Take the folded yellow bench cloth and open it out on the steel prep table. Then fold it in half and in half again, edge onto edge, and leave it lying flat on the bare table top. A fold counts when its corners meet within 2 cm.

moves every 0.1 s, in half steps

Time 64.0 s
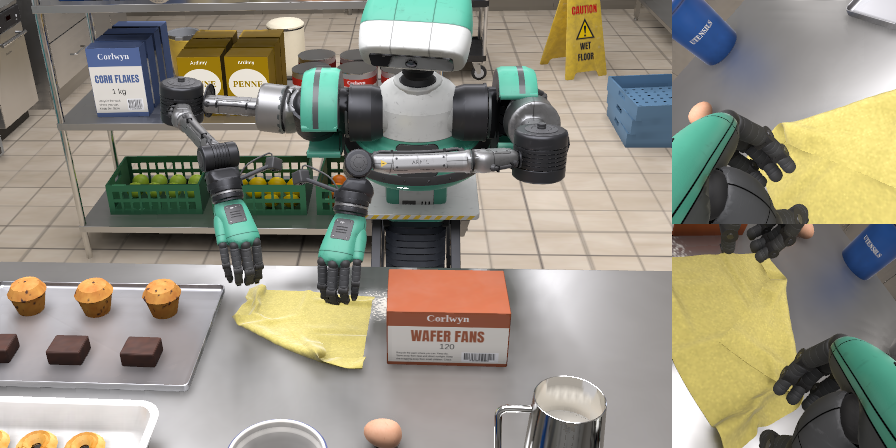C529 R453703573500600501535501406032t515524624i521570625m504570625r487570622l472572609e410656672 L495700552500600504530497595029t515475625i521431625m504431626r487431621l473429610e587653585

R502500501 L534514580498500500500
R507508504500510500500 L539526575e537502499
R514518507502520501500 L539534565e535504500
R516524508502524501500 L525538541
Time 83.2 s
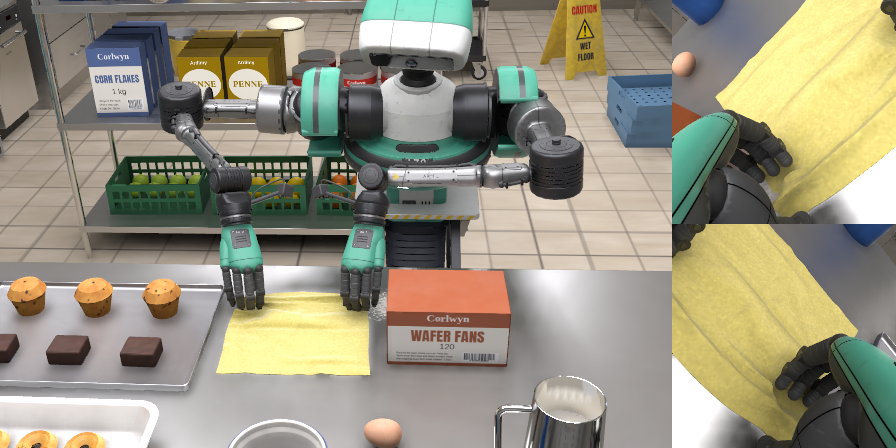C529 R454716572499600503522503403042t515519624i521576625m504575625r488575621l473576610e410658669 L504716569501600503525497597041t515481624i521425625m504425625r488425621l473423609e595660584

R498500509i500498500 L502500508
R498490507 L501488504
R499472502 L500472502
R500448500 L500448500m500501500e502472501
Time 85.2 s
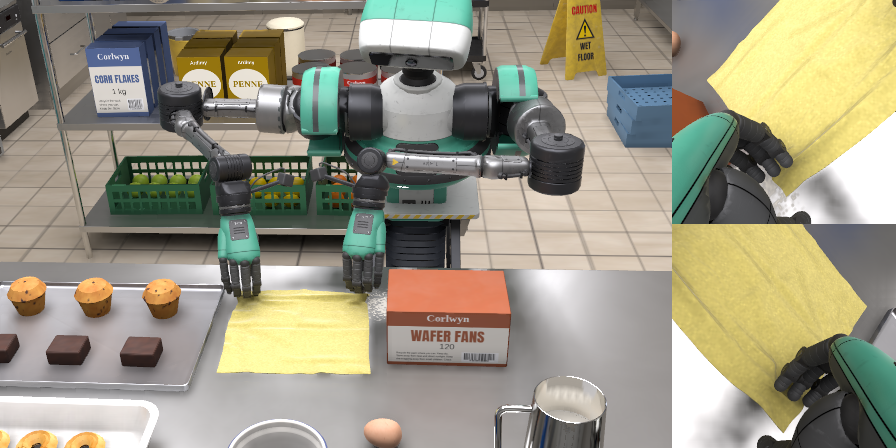C529 R452713580496598519518519403041t515519624i521575625m504574626r488575621l473576610e410657669 L505710577504598518523481595041t515481624i521425625m504426626r488425621l473423609e594658584

R502510508 L502508508
R502508508 L500506508
R500506508 L500506508
hold
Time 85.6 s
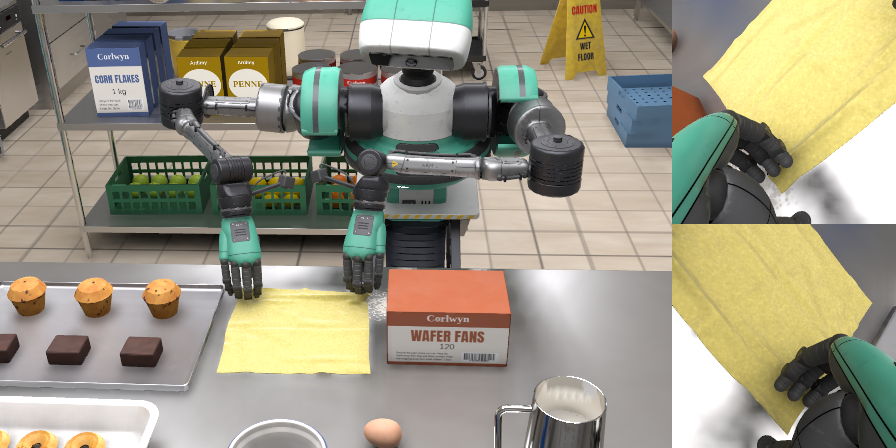C529 R452715581496598518518519403041t515519624i521575625m504574626r488575621l473576610e410656671 L505712579504598519523481596041t515481624i521425625m504426626r488425621l473423609e594659584

hold
hold
L500506500
R500502500 L500512502
R500502502 L501514506
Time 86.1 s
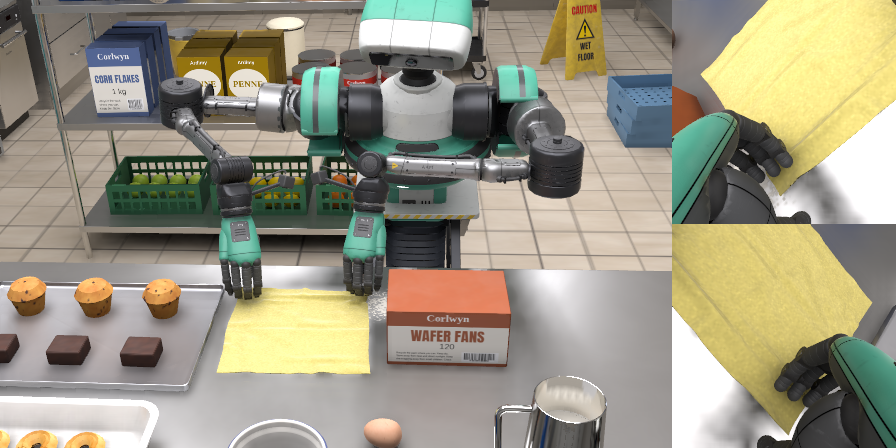C529 R452715581496598518518519403041t515519624i521574625m504574626r488575621l473576610e410656671 L505713579504598518523481596041t515481624i521425625m504426626r488425621l473423609e594660584

R500502502 L502510508
L501506506
R500502502 L501502504
hold
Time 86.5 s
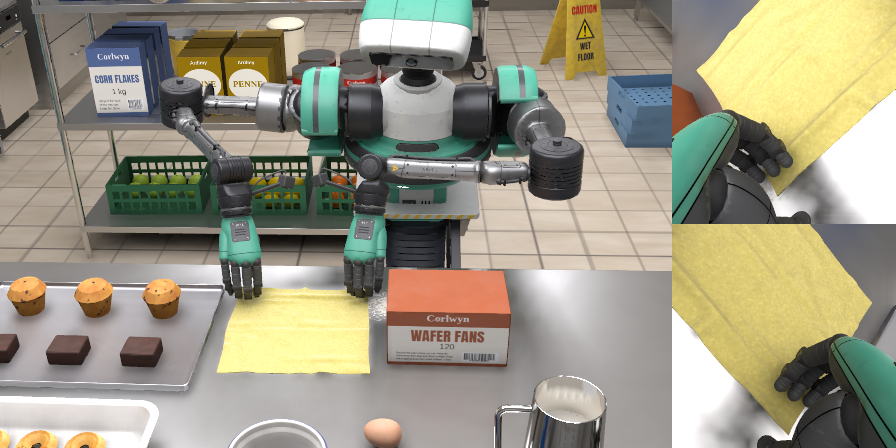C529 R452715582496598518518519403040t515519624i521574625m504574626r488575621l473576610e410656671 L505715580504598518523481596041t515481624i521425625m504426626r488425621l473423609e594661584

Rm500501500
Ri499500501
hold
R500500502t500503500i500498500m500497500r500498500l500499499 L498498500t500498500i500501500m500503499r500502500l500503500
R500486500500500500500t500505500i500495500m500495500r500495500l500497499 L498482500500498498500t500496500i500504500m500505499r500504500l500505500
R499468496498502499500t500505500m500495500l500497500 L497464497496498499500t500496500m500505500l500505500
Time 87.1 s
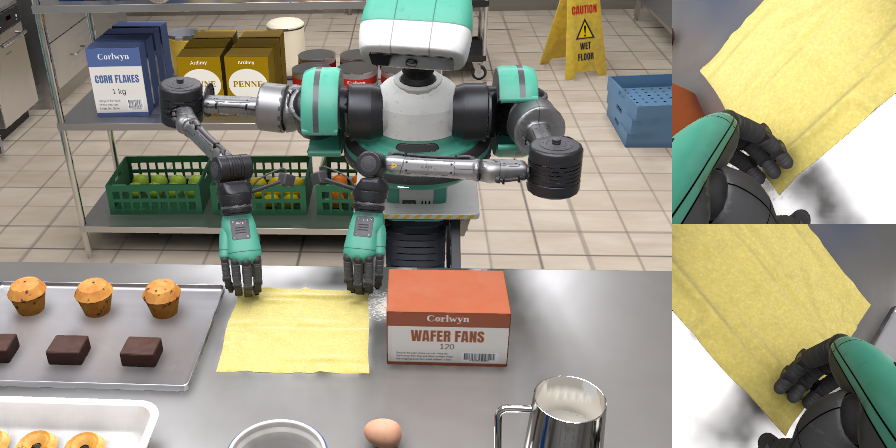C529 R452713581497598518518518403034t515522624i521571626m504571626r488572621l473574609e410656671 L505712580504598518522481596036t515479624i520427625m504429625r488427621l473427609e594660584

R497454480493504498500t500501500i500499500m500499500r500495500l500495500 L495454479492496500500t500496500i501504500r500504500
R496454460491506498500t500505499i500497499m500498499r500493500l500492500 L494456458490496500500t500496500i501503500r500503500
R495470439489506499500t500501500i500499500m500498500r500499500l500498500 L492470440490496502500i500501500r500505500l500504500
R494488427489506499500t500503500i500497500m500499500r500496500l500496500 L490488426490496502500t500499500m500501500r500501500l500501500e496488501
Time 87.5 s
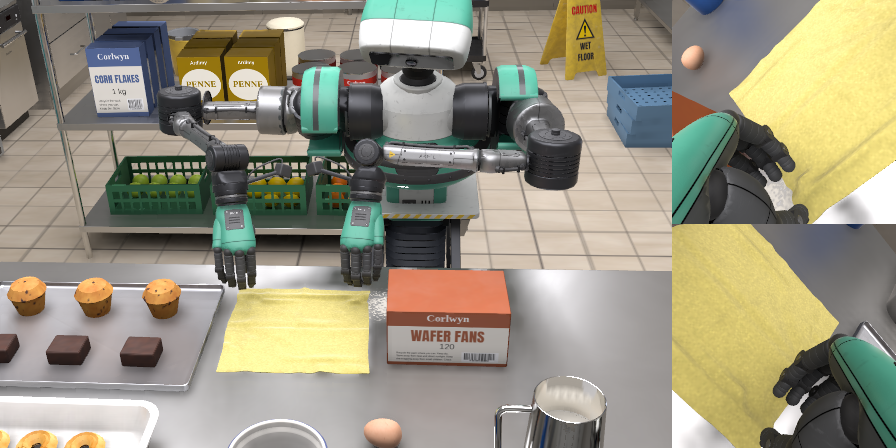C529 R451705572499599511514511402029t515525624i521568625m504569625r488567621l472569609e410659667 L503705570503599511519488597029t516475624i521431625m504431625r488432621l473430609e593656584

R495496423489506499500t500505499i500496499m500498500r500503500l500503500 L491496422490496502500t500499500
R496496425490508500500t500501500i501500500m500499500r500502500 L492496424488496503500t500494499i500502500m500502500l500498500
R496502427490508500500t500499500m500499500 L494504425490496502500t499500500i500499500m500501500
R497510431492506500500i500503501m500501500 L495512431492496502500t500496499i500501500
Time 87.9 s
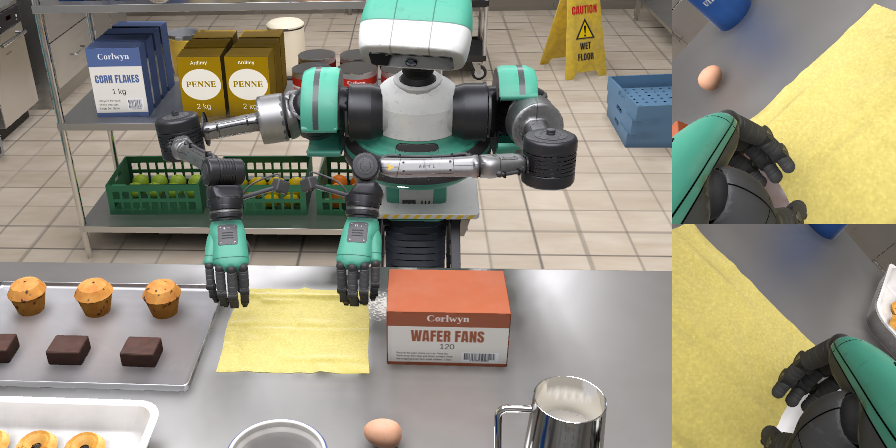C529 R450705555500600505509505400026t515527624i521568625m504568625r488569621l472571609e411668654 L502705553502600505517495598026t515472624i521431625m504433625r488431621l473429609e591656584

R500522449494502499500m500501500 L497522447494498501500t500503501m500499500
R501526469 L500526467
R501518487 L501516487
L501504498t500501500
